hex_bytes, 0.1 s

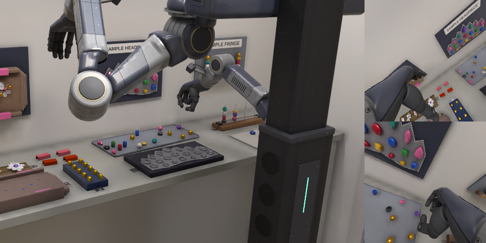R 37 532 1757, -22 97 -7, -52 -5 85, 12, tips 18 28 107, 17 66 108, 7 44 74, -10 40 66, -21 39 60. L -285 285 1377, 0 100 0, 57 0 -82, 96, tips 15 12 123, 21 -106 124, 4 -106 125, -13 -107 122, -28 -104 102. Base. Camera 1434, 2 31 95, 100 -6 0

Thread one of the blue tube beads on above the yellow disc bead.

92F7FC8867CD8488C2DEE800800800800800800800800800800800800800800800800800800800800800000800800800800800800800800800800800800800800800800800800
